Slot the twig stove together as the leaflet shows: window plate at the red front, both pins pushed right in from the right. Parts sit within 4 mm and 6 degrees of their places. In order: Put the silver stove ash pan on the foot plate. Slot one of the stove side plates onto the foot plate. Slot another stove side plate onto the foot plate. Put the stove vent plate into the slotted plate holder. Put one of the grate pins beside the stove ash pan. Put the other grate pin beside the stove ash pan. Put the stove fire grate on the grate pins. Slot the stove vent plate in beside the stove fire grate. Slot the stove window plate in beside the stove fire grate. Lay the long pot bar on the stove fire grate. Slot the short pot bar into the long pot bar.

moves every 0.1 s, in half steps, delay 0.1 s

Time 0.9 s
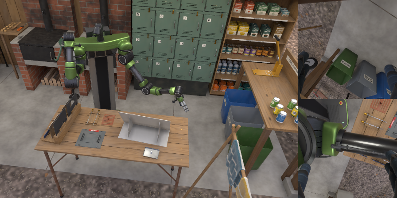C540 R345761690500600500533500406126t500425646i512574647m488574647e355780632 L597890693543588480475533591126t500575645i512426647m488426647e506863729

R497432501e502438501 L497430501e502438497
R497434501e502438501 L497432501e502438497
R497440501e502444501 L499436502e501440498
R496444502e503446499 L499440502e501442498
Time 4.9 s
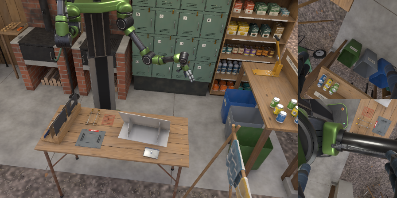C540 R346673690500600500533500406126t500425646i512574647m488574647e355692632 L597802693543588480475533591126t500575645i512426647m488426647e506776729

R496474502 L496472502e498466499
R496482502 L497480501
L499488502
hold
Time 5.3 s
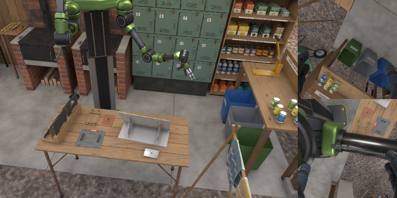C540 R345669690500600500533500406126t500425646i512574647m488574647e355687632 L597798693543588480475533591126t500575645i512426647m488426647e506770729

hold
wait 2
L494498503497504501500
L489502503492508502500
L479512504484516507500
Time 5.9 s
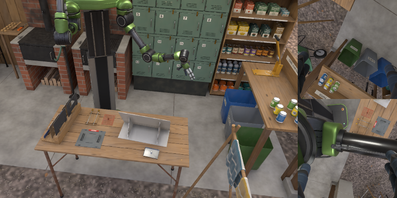C540 R345668690500600500533500406126t500425646i512574647m488574647e355687632 L597798693543588479476534591126t500575645i512426647m488426647e505770730

L468522507478524510500
L450536510474532513500
L435546513471534513500
L420558513470536515500
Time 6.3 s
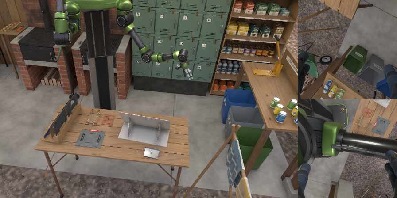C540 R346668690500600500533500406126t500425646i512574647m488574647e355687632 L593801693537587467483541590126t500575645i512426647m488426647e503773734

R496500502 L411566513469536517500
L406570514468538516500
L404574513468538516500
L403574515469536514500
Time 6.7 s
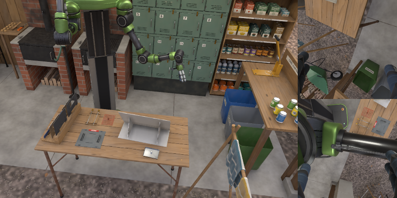C540 R345668691500600500533500406126t500425646i512574647m488574647e355687632 L580810694521582448496554584126t500575645i512426647m488426647e494781742

L404574513469536514500
L406574514469536514500
L407574513468536516500
L407574513469536517500
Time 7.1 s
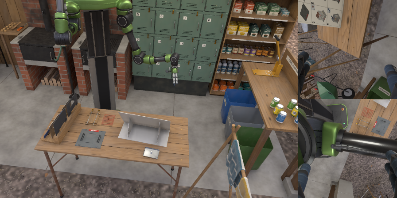C540 R345669690500600500533500406126t500425646i512574647m488574647e355687632 L565822696503573432507568573126t500575645i512426647m488426647e483788749

L407574513469536517500
L408572511470536515500
L408572511469536514500
L407572508469536514500
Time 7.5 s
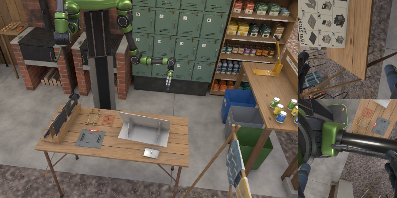C540 R345669690500600500533500406126t500425646i512574647m488574647e355687632 L551833697483561422513580559126t500575645i512426647m488426647e475791754

L407570508468536516500
L411566506468538516500
L418562505469536514500
L430554505470536515500
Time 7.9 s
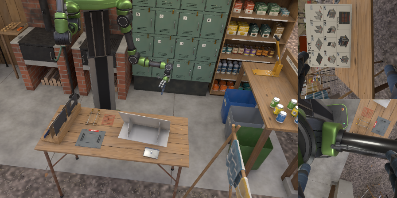C540 R345669690500600500533500406126t500425646i512574647m488574647e355687632 L535845698460542419516591539126t500575645i512426647m488426647e471792756

L441546505471534513500
L459530503477528512500
L473520503483520509500
L486510501491512504500
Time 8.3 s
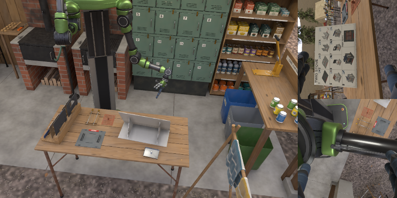C540 R345669690500600500533500406126t500425646i512574647m488574647e355687632 L526852698445528421515596524126t500575645i512426647m488426647e474791756

hold
hold
hold
hold
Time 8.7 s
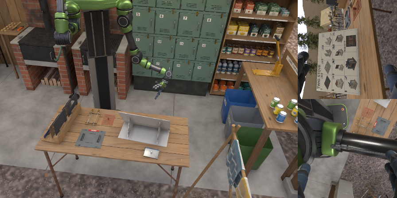C540 R345668690500600500533500406126t500425646i512574647m488574647e355687632 L524853698440524423514597519126t500575645i512426647m488426647e477791755

hold
L499498502
hold
L498498503
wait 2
B502501500
B506504500
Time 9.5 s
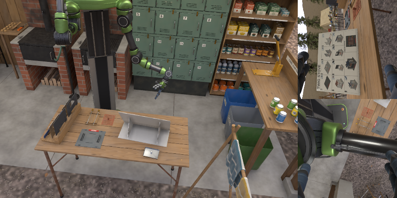C540 R345668690500600500533500406126t500425646i512574647m488574647e355687632 L524853699441524423515597519126t500575645i512426647m488426647e477791755

L499498502 B513509500
B520514500
B528519500
B534523500
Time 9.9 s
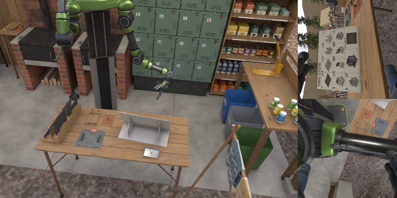C540 R350669687500600500533500406126t500425646i512574647m488574647e360687628 L529852695441524423515597519126t500575645i512426647m488426647e481791752

B540527501
B545531501
B549534500
B552536500
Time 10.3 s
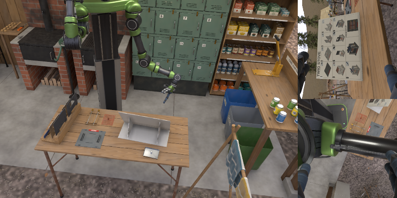C540 R371669671500600500533500406126t500425646i512574647m488574647e381687613 L550853680441524423515597520126t500575645i512426647m488426647e502791737

B555537501
B558539501
B559540500
B559540500
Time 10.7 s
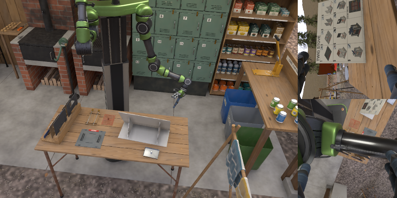C540 R391668657500600500533500406126t500425646i512574647m488574647e398687600 L570853665441524423515597519126t500575645i512426647m488426647e519791724

B558539500
B556538501
B554537501
B550535501
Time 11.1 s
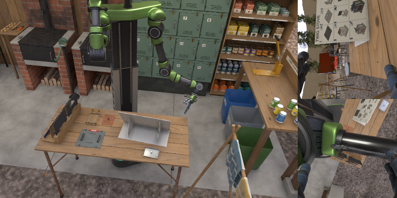C540 R418668637500600500533500406126t500425646i512574647m488574647e427687579 L597853646441524423514597520126t500575645i512426647m488426647e548791703

B546531500
B541528500
B536524500
B530521500
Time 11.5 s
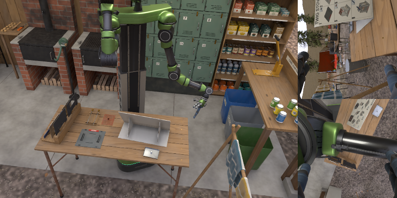C540 R436668624500600500533500406126t500425646i512574647m488574647e444687566 L614853634441524423514597520126t500575645i512426647m488426647e565791690

B523516500
B516511500
B509506500
hold
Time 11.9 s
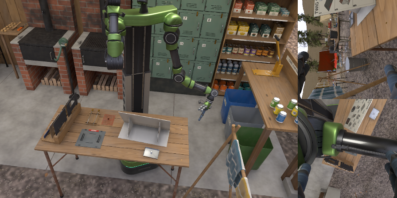C540 R443668619500600500533500406126t500426646i512574647m488574647e451687561 L622853628441524423514597520126t500575645i512426647m488426647e572791685

Rt500498499
hold
hold
hold
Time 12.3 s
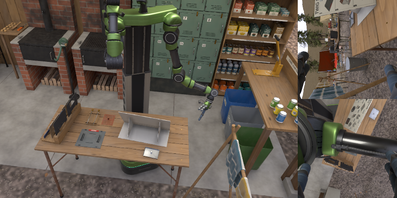C540 R441668620500600500533500406126t500425645i512574647m488574647e452687561 L621852629441524423515597519126t500575645i512426647m488426647e573791685

hold
Rt500501500
hold
hold
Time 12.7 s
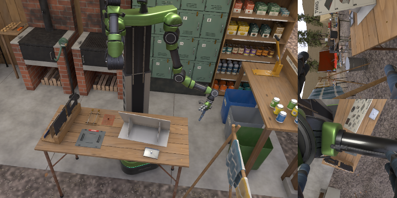C540 R443668619500600500533500406126t500425645i512574647m488574647e452687561 L621853628441524423514597520126t500575645i512426647m488426647e573791685

hold
hold
hold
hold
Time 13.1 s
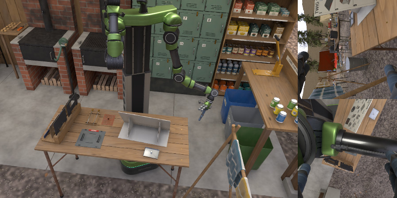C540 R442668619500600500533500406126t500425645i512574647m488574647e452687561 L621853628441524423514597519126t500575645i512426647m488426647e573791685

R496500500503502502500t500504500i500497500m500497500
R488502497509504508500t500513500i500489500m500489500
R479506492517508515500i500488500m500488500
R471508486525512524500t500512500i500489500m500489500
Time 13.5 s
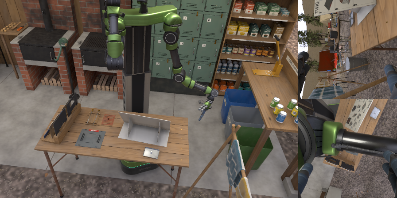C540 R442669619498600503532503405117t500433646i512567647m488567647e452688560 L621853628441524423514597520126t500575645i512426647m488426647e573791685

R466510480531514530500t500512500i500490499m500490499
R463510476535514532500t500512500i500489499m500489499
R461508475535512535500t500512500i500489500m500489500
R460508474534510536500t500512500i500488500m500488500
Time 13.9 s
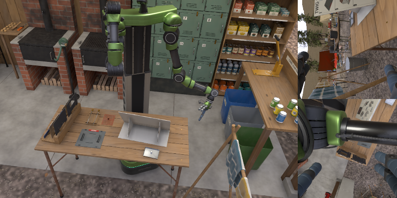C540 R436670616484597519524523406089t500447646i512553646m488553646e452699560 L621853628441524423514597520126t500575645i512426647m488426647e573791685

R460506474534508536500t500512500i500487500m500487500
R461506472533506538500t500512500i500488500m500488500
R460506470535504539500t500512500i500488500m500488500
R462506466535502539500t500512500i500488500m500488500
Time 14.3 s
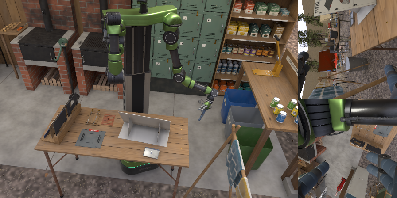C540 R430671612467587538513544411062t500461646i512540646m488540646e452713560 L621853628441524423514597520126t500575645i512426647m488426647e573791685

R462506462535500539500t500510500i500488500m500488500
R463506460532498540500t500505500i500495500m500495500
R463506457532496540500t500503500i500495500m500495500
R462508454532494540500t500504499
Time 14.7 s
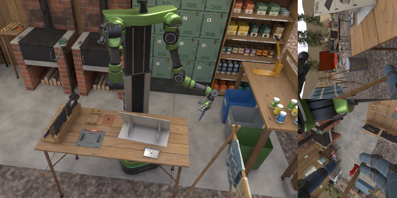C540 R424671606451569553501561421041t500471646i512529647m488529647e451727564 L621853628441524423514597520126t500575645i512426647m488426647e573791685

R464508451532492540500t500510497i500493498m500493498
R466510448532488540500t500504499i500498499m500498499
R468514444532486537500t500498501i500499500m500499500
R470516441532484537500i500502501m500502501
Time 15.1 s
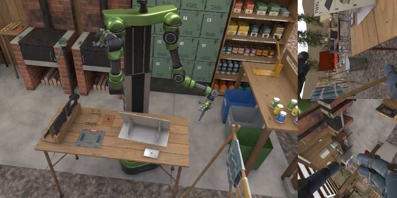C540 R418672597434544561489574434031t500477644i512525646m488525646e451745571 L621853628441524423514597520126t500575645i512426647m488426647e573791685

R469520438532482537500
R470522436532480537500
R472528433531478534500
R473532431531476534500
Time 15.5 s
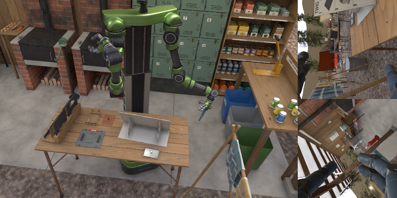C540 R413675587422520559479582446036t500473646i512526646m488526646e450757579 L621853628441524423514597520126t500575645i512426647m488426647e573791685

R475538428530474532500
R476544426531470530500
R479548425530468527500
R480556423530468527500
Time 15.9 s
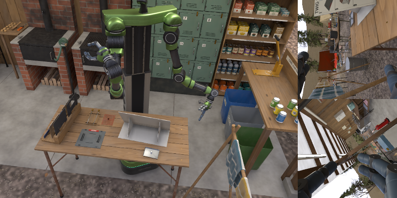C540 R410680577414499550473585455036t500473646i512526646m488526646e449766586 L621853628441524423514597520126t500575645i512426647m488426647e573791685

R483562423530466524500
R485568424531464523500
R485574426530464520500
R489576431529464517500
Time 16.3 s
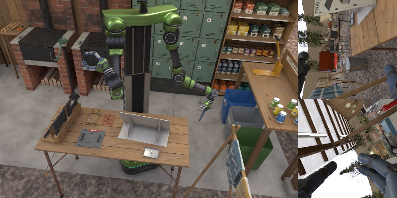C540 R407690562407478530468588465036t500473646i512526646m488526646e447778601 L621853628441524423514597520126t500575645i512426647m488426647e573791685

R491568444522470513500
R494554459518476508500
R495532476
hold
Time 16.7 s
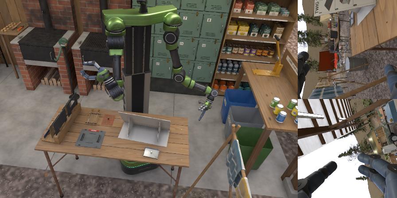C540 R406699555406470515467590470036t500473646i512526646m488526646e447783609 L621853628441524423514597520126t500575645i512426647m488426647e573791685

R497506498
hold
hold
hold
hold
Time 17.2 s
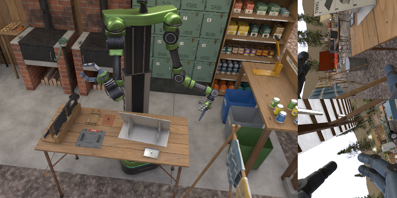C540 R406700554405470512468590471036t500473646i512526646m488526646e446784611 L621853628441524423514597520126t500575645i512426647m488426647e573791685

hold
R497498505
hold
R495498504
R495498504
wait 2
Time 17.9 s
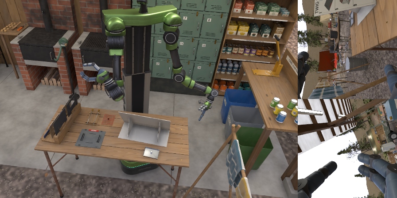C540 R406700554405470512468590471036t500473646i512526646m488526646e446784611 L621853628441524423514597520126t500575645i512426647m488426647e573791685

hold
R500498500500498500500
R503496490502494504500
R511490469507486509500
R524484440514476513500
R540478408521464519500
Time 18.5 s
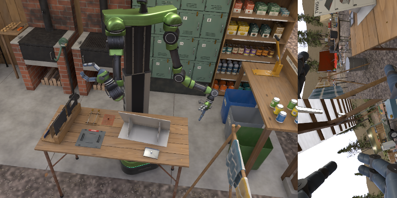C540 R407699552406468510467590471036t500473646i512526646m488526646e446784611 L621853628441524423514597520126t500575645i512426647m488426647e573791685

R559478375528452523500
R584484345535440527500
R610498321543426530500
R640518301550416529500
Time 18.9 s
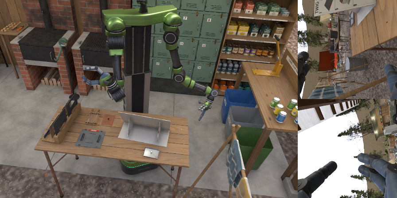C540 R415696535410458485463589475036t500473646i512526646m488526646e448783610 L621853628441524423514597520126t500575645i512426647m488426647e573791685

R670544294558406527500
R698574294566400522500
R722608308573396517500
R740640332578396513500
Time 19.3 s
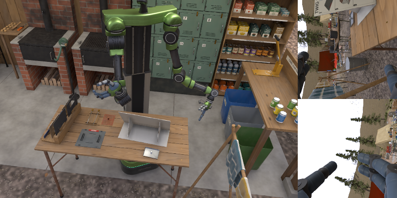C540 R443702498440461430459590484036t500473646i512526646m488526646e453782608 L621853628441524423514597520126t500575645i512426647m488426647e573791685

R748668365584398507500
R748688402588404505500
R738700442591412503500
R720702481592420501500
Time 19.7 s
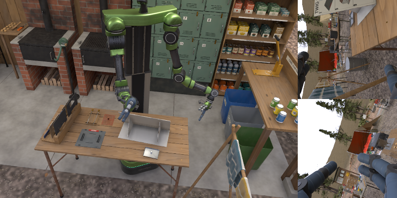C540 R477724477481491402459591499036t500473646i512526646m488526646e457781607 L621853628441524423514597520126t500575645i512426647m488426647e573791685

R696694513589430499500
R668678538584442498500
R638658553576452501500
R610634558566462502500
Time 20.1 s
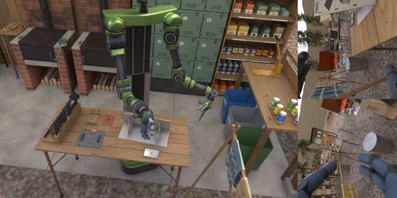C540 R510755475519536409455586524036t500473646i512526646m488526646e461780606 L621853628441524423514597520126t500575645i512426647m488426647e573791685

R580604554555472502500
R555574544541480501500
R531544530525488501500
R513522517
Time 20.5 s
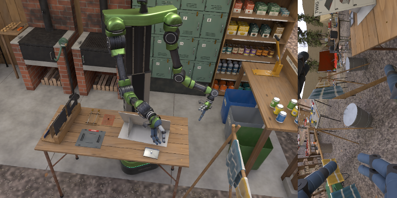C540 R525775483533562429448575541036t500473646i512526646m488526646e464779606 L621853628441524423514597520126t500575645i512426647m488426647e573791685

hold
hold
hold
hold
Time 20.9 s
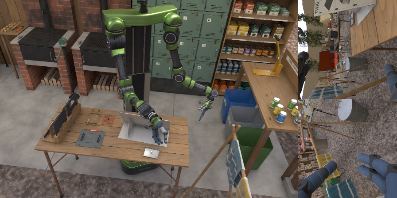C540 R527778485535566433447572544036t500473646i512526646m488526646e464779606 L621853628441524423514597520126t500575645i512426647m488426647e573791685

hold
hold
R497496501
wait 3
R496512511503498502500
R493528524507498504500
R492558546515494511500
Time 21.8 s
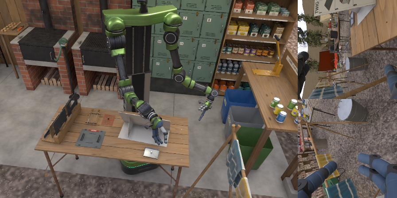C540 R527778486534567434446572544036t500473646i512526646m488526646e464779606 L621853628441524423514597520126t500575645i512426647m488426647e573791685

R490582564522490518500
R488602579528488523500
R486612587531488525500
R485620589531488525500
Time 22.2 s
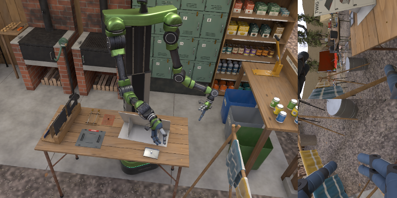C540 R526793497530578445437559550036t500473646i512526646m488526646e462783612 L621853628441524423514597519126t500575645i512426647m488426647e573791685

R485622589531488525500
R485622589531486525500
R485624589533486526500
R485624589533486526500
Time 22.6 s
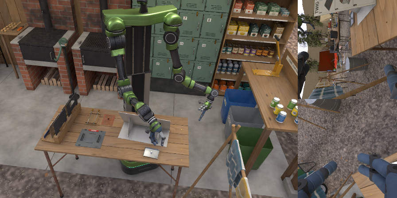C540 R524813511522590461426541554036t500473646i512526646m488526646e460786618 L621853628441524423514597520126t500575645i512426647m488426647e573791685

R484626586533488526500
R484624586531488525500
R484626586531488525500
R484626586531486525500
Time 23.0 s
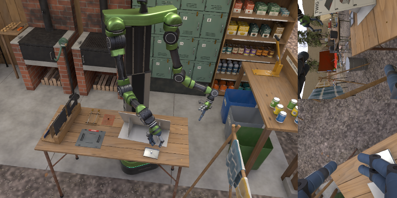C540 R522830522512596476419523554036t500473646i512526646m488526646e460787621 L621853628441524423514597520126t500575645i512426647m488426647e573791685

R485626584531488525500
R485626584532488524500
R487626585531488523500
R486626582527488521500
